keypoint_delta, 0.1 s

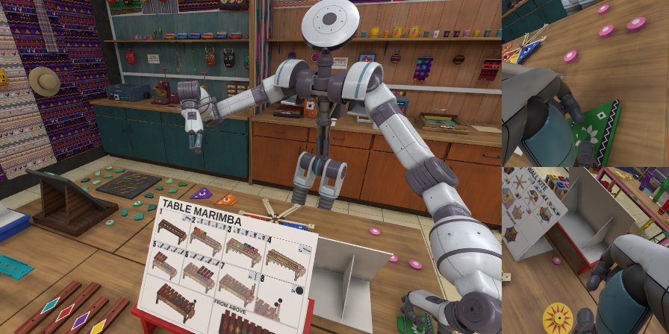R -212 380 951, 0 100 0, 15 0 -99, 16, tips 24 33 133, 26 83 135, 9 54 93. L 488 724 455, 1 100 1, 32 1 -95, 16, tips 24 -33 133, 26 -84 135, 9 -54 93. Base. Camera 1536, 0 43 90, 100 -1 0

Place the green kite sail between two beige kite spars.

R500500500499499504501499496t500500500i500500500m500500500 L500507500501500494498500503t500500500i500499500m501500500 B500500500
